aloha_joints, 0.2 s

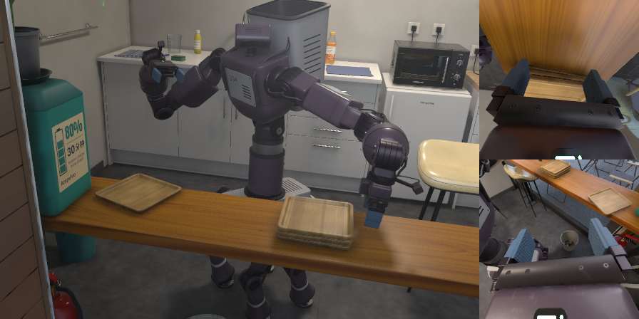R joints 46 38 -1 135 -78 74 -23, 461 -90 1166, -3 96 -29, 99 7 12, 94. L joints -15 74 46 62 77 -99 -88, 302 855 970, 6 -8 -99, 71 71 -1, 93. Torso joints 192. Camera 1222 1596 1574, -51 -77 -38, -84 53 4
[-0.258, 1.284, 0.807, 1.078, 1.336, -1.722, -1.532, 0.99, 0.798, 0.660, -0.021, 2.348, -1.365, 1.294, -0.395, 1.00, 0.192]

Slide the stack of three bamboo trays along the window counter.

[-0.227, 1.249, 0.756, 1.081, 1.316, -1.679, -1.532, 0.99, 0.799, 0.660, -0.021, 2.348, -1.365, 1.294, -0.395, 1.00, 0.192]
